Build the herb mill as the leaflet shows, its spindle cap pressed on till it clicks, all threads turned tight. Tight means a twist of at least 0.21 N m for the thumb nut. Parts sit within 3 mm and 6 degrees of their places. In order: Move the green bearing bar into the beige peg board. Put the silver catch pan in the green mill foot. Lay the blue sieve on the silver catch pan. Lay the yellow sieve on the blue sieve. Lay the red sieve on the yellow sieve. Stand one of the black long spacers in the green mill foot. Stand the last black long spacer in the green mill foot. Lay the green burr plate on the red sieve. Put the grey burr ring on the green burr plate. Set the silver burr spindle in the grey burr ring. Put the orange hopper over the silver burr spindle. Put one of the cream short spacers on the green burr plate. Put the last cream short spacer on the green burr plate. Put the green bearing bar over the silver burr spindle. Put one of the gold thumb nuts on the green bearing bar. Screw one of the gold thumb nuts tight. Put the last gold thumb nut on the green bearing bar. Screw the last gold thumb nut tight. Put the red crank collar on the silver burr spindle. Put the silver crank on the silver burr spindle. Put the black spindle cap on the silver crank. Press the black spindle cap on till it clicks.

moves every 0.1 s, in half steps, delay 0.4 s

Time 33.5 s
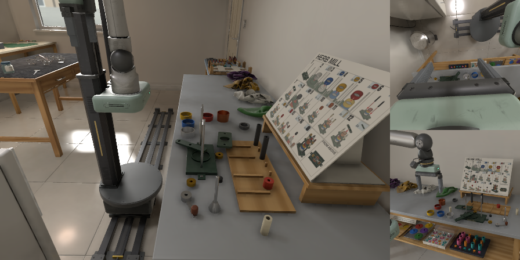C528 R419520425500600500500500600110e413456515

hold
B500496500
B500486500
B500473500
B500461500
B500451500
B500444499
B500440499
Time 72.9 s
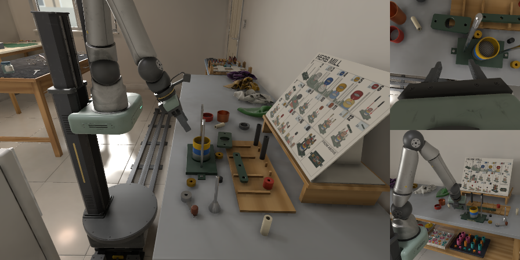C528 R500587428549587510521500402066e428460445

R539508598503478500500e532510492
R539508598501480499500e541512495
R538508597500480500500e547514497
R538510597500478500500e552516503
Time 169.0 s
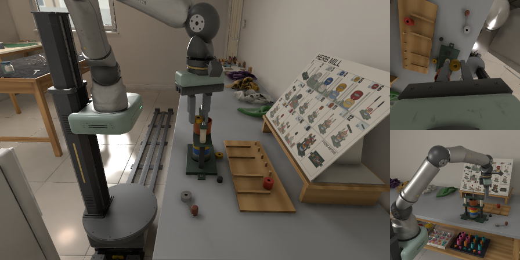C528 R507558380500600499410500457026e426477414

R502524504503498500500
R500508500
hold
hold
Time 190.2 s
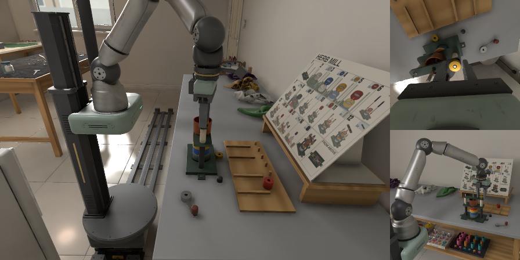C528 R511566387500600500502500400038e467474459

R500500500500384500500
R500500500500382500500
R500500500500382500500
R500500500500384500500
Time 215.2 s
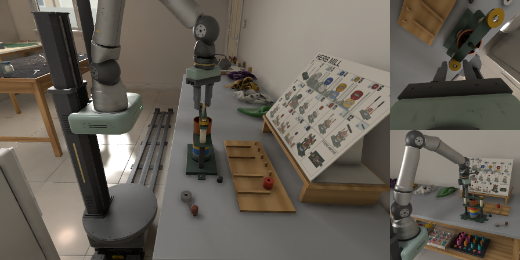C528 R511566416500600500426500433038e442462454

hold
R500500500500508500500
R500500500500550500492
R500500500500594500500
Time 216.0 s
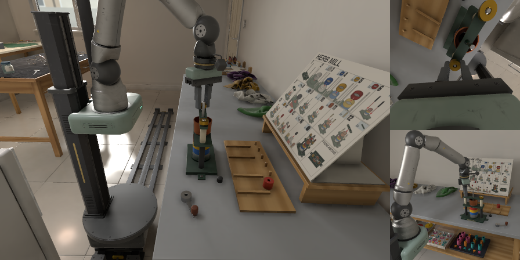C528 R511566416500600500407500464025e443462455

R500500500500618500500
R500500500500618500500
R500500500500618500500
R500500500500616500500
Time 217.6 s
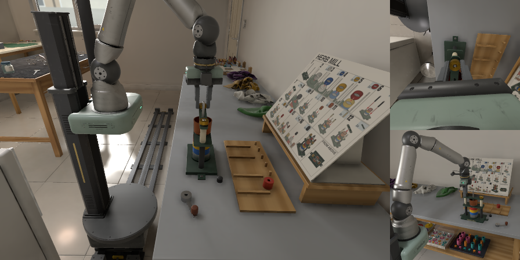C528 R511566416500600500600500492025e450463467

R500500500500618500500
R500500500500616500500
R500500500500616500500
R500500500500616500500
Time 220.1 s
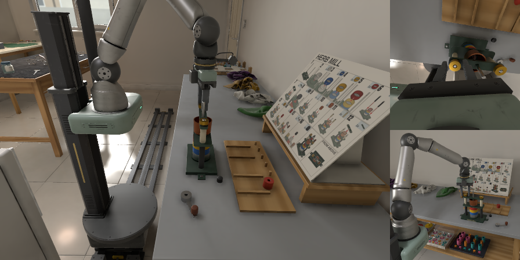C528 R510566416500600500543500410038e455465474

R500500500500384500500
R500500500500384500500
R500500500500384500500
R500500500500382500500
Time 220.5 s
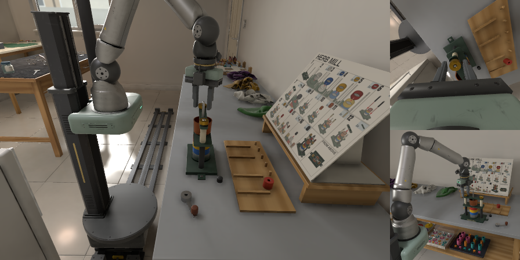C528 R510566416500600500597500477038e451463469

R500500500500382500500
R500500500500384500500
R500500500500384500500
R500500500500382500500
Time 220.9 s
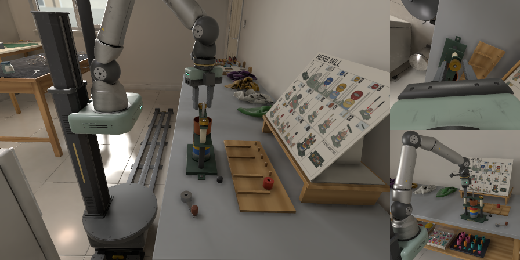C528 R510566416500600500579500561038e448462464

R500500500499384501500
R500500500499384501500e497500494
R500500500500384500500
R501500501500382500500
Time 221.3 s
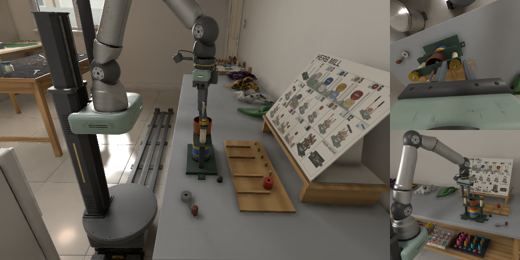C528 R510566416500600500501500600038e446462461

R499500499500382500500
R500500500500384500500
R500500500500384500500
R500500500500382500500
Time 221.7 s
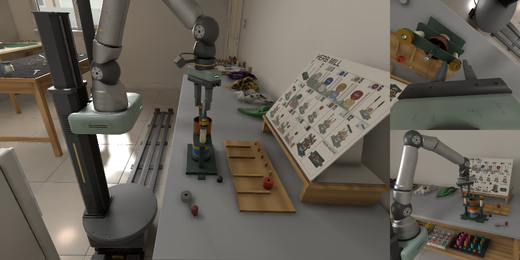C528 R511566416500600500423500563038e445462459

R500500500500384500500
R500500500500410500500
R500498500500458500500
R500500500500490500500
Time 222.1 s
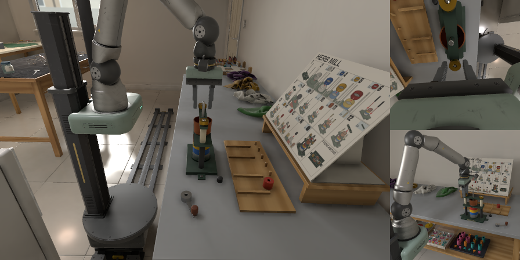C528 R510566416500600500402500478038e443462456

R500500500
hold
R500500500500500500481
hold
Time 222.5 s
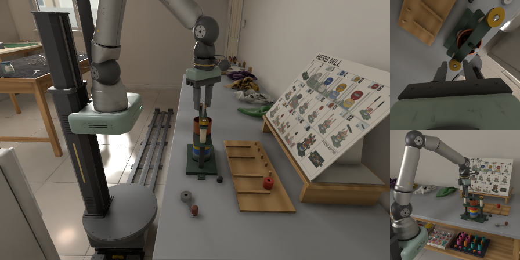C528 R511566416500600500426500433038e443462455

hold
hold
R500500500500528500500
R500500500500576500492
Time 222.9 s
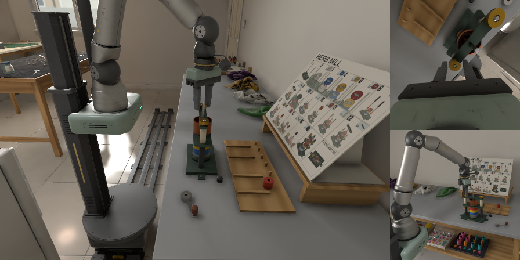C528 R511566416500600500426500432025e443462455

R500500500500606500500
R500500500500616500500
R500500500500618500500
R500500500500616500500
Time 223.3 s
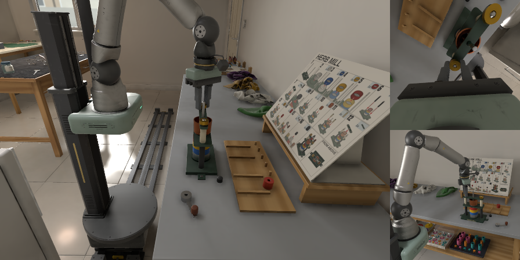C528 R511566416500600500411500455025e443462456

R500500500500616500500
R500500500500618500500
R500500500500618500500
R500500500500616500500
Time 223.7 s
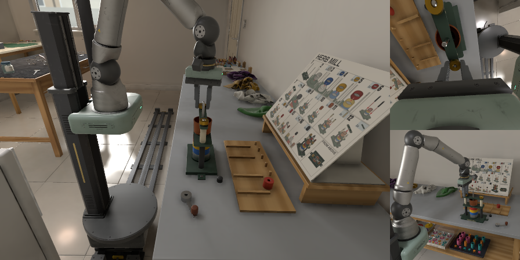C528 R511566416500600500409500540025e445462458

R500500500500616500500e512502520
R500500500500616500500
R500500500500618500500
R500500500500618500500
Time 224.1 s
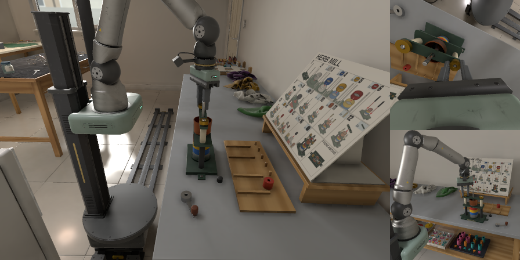C528 R511566416500600500475500597025e446462461

R500500500500616500500
R500500500500616500500
R500500500500618500500
R500500500500618500500
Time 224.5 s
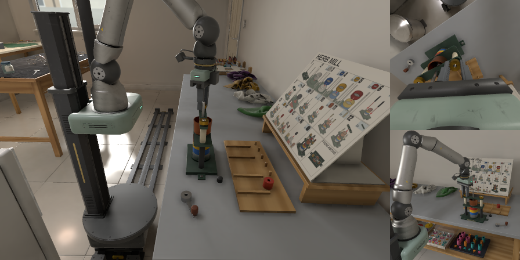C528 R511566416500600500560500580025e449463464

R500500500500616500500
R500500500500616500500
R500500500500618500500
R500500500500618500500e521510531
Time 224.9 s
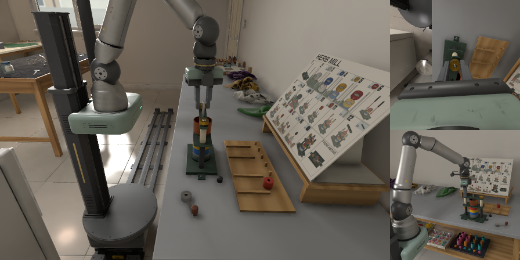C528 R511566416500600500600500503025e451463468

R500500500500616500500
R500500500500616500500
R500500500500616500500
R500500500500616500500
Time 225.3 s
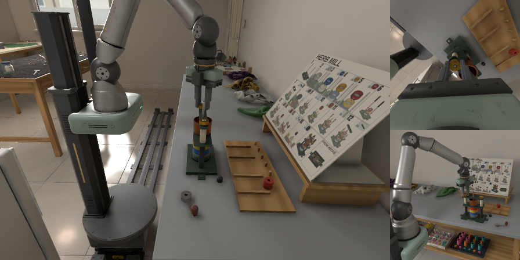C528 R511566416500600500565500424025e455465473

R500500500500618500500
R500500500500618500500
R500500500500590500500e538530542
R500500500500542500500
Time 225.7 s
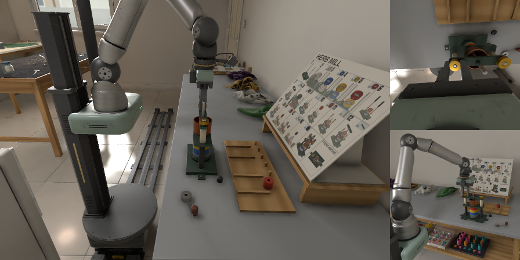C528 R510566416500600500481500402025e460468480

hold
hold
R500500500499500501513
hold
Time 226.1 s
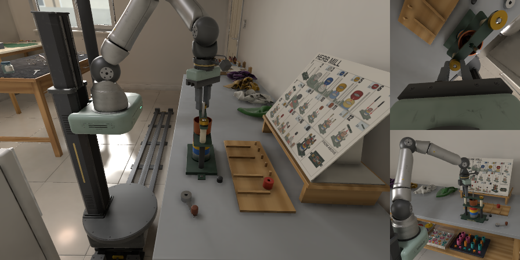C528 R511567416501600500426500433025e466473488

hold
hold
R500500500501490501500
R500500500501450501500
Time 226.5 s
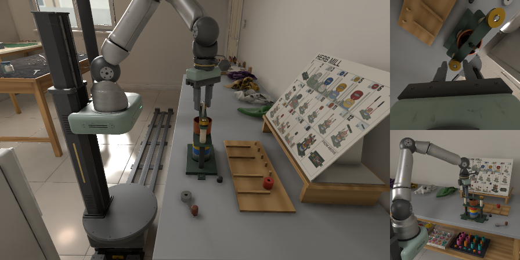C528 R511566416500600499426500433038e467473488

R500500500501406499500
R499500499501386499500
R499500499500384500500
R500500500500384500500
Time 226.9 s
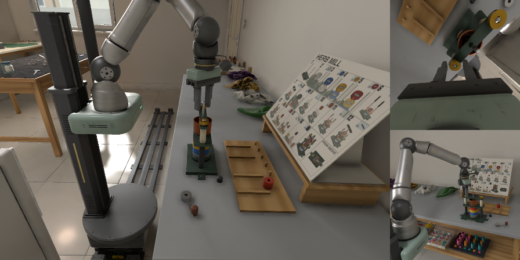C528 R511567416499600500438500421038e465472486

R499500501500384500500
R500500500500384500500
R500500500500384500500
R501500499500382500500
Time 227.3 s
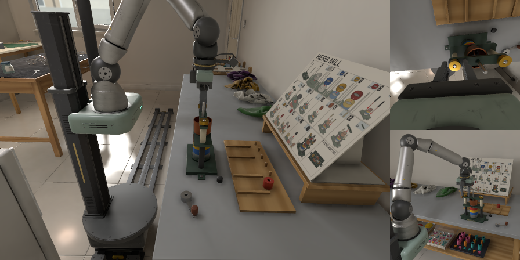C528 R510567416500600500522500402038e458467478

R500500500500384500500
R500500500500384500500
R500500500500382500500
R500500500500384500500
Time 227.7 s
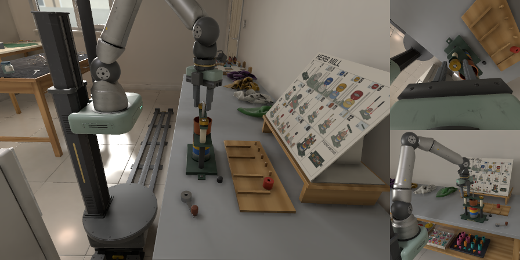C528 R510567416500600500590500456038e453464471

R500500500501384501500
R500500500501384501500
R500500500500384500500
R499498501500382500500
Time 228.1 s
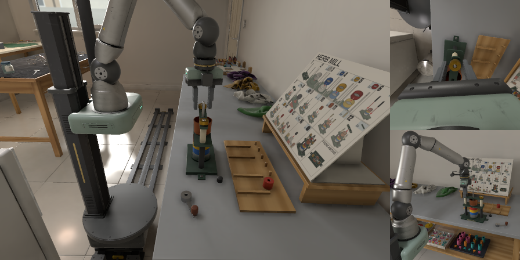C528 R511567416500600499590500543038e450463466

R500500500500382500500
R501500499500384500500
R500500500500384500500
R500500500500384500500
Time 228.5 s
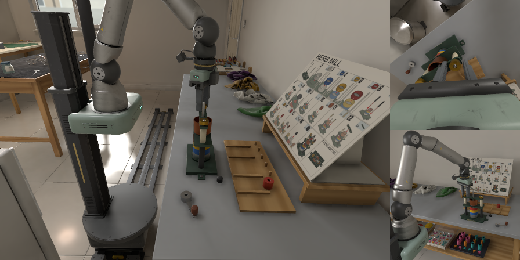C528 R510566416500600500523500597038e447462463

R500500500500382500500
R500500500500382500500e497500494
R500500500500384500500
R501500501500384500500
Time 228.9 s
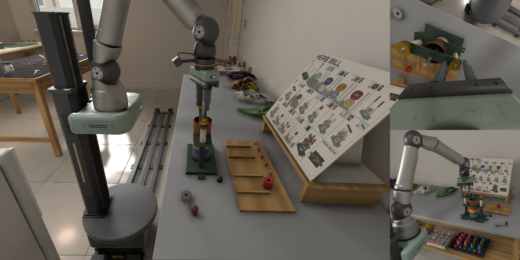C528 R511567416500600500439500579038e446462459

R500500500500384500500
R500500500500382500500
R500500500500392500500
R499500499500434500500
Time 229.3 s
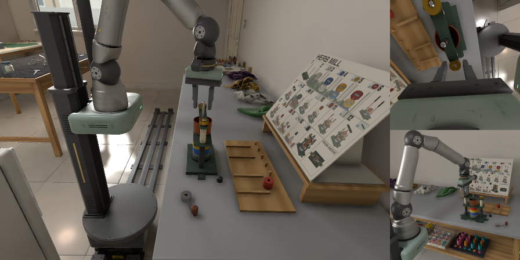C528 R511567416500600500400500501038e444462457

R500500500500476500500
hold
R500500500
R499500501500502500481
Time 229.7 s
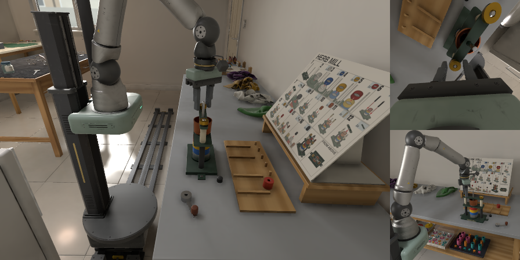C528 R511567416500600500425500434038e443462455

hold
R500500500
hold
R500500500500508500500
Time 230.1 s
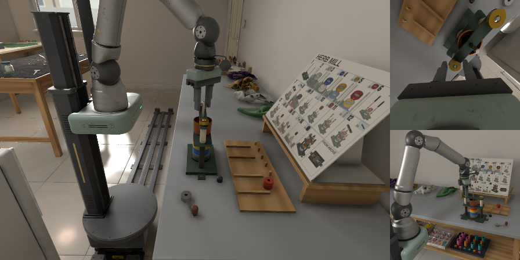C528 R511567416500600500426500432026e443462455

R500500500500550500492
R500500500500594500500
R500500500500612500500
R500500500500614500500
R500500500500616500500
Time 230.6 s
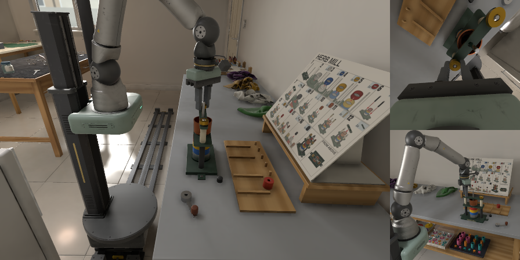C528 R511567416500600500421500439025e443462456

R500500500500616500500
R500500500500616500500
R500500500500614500500
R500500500500614500500
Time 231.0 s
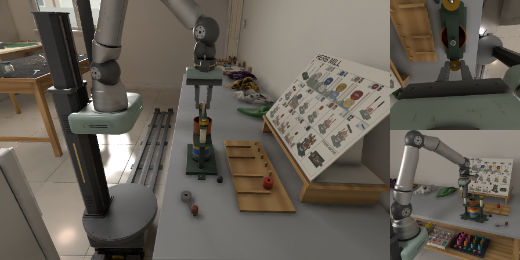C528 R511567416500600500402500518025e445462458

R500500500500616500500
R500500500500616500500
R500500500500616500500
R500500500500616500500e513504521
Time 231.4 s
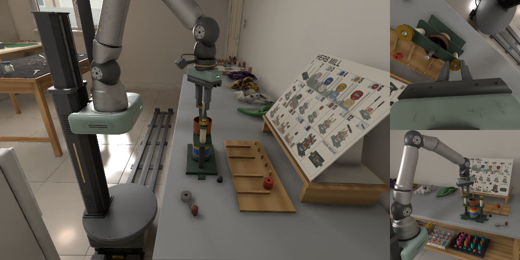C528 R511567416500600500452500588025e446462460

R500500500500616500500
R500500500500616500500
R500500500500616500500
R500500500500614500500
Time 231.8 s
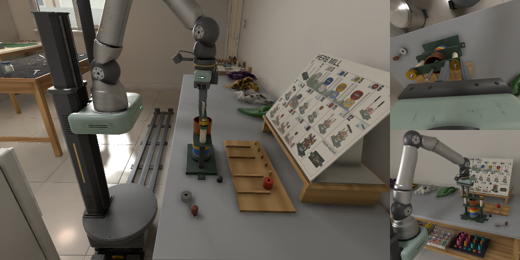C528 R511567416500600500538500593025e449463464

R500500500500614500500
R500500500500616500500
R500500500500616500500
R500500500500616500500
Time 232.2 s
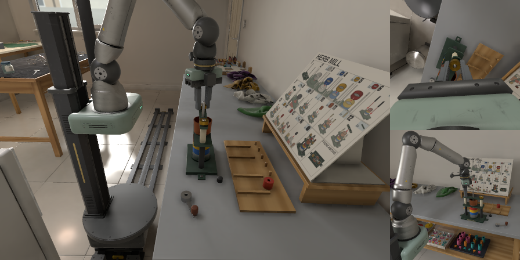C528 R511567416500600500596500529025e451463468

R500500500500616500500
R500500500500616500500e525514532
R500500500500616500500
R500500500500616500500
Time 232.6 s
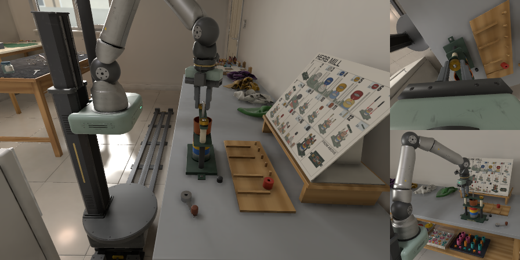C528 R511567416500600500583500444025e454465473

R500500500500614500500
R500500500500614500500
R500500500500608500500
R500500500500568500500
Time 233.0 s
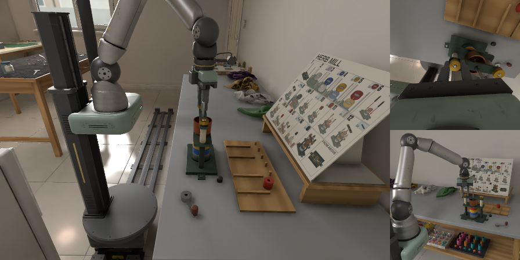C528 R510567416500600500508500400025e460468480

hold
hold
hold
R500500500500504500512
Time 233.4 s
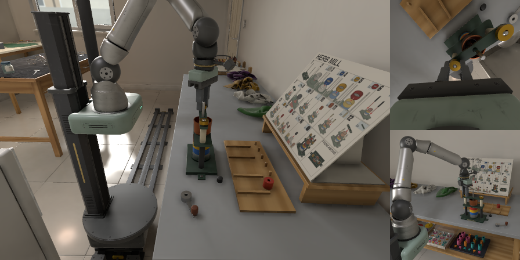C528 R511567416500600500435500424025e465472486

hold
hold
hold
R500488500
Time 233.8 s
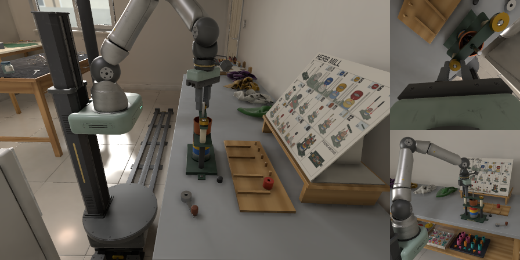C528 R511567416500600500431500427036e465472486

R500466500
R508458491500498500500
R523468475
R537488461501486501500
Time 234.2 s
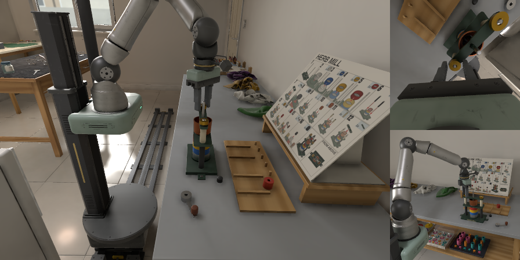C528 R511566416500600500431500428037e465472486

R546506452500464500500
R555520442500446500500
R564532436500436500500
R568540432500430500500
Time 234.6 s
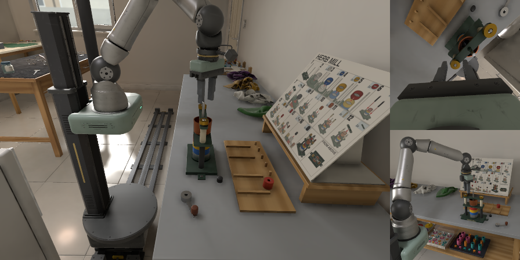C528 R515559411500600500434500425037e467473483

R568542432499428499500
R566544431499428499508
R566546431501426499500
R568546432501426499500
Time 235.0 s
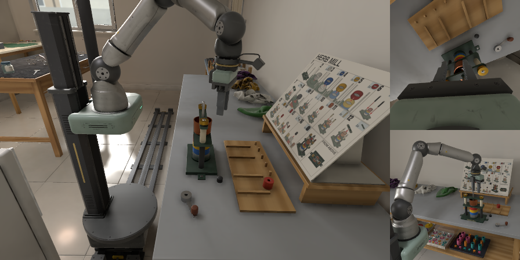C528 R529566398499600500476500403037e479482469

R568548432499428499500
R565554435499428499500
R562562438499426499500
R550564451500438497500
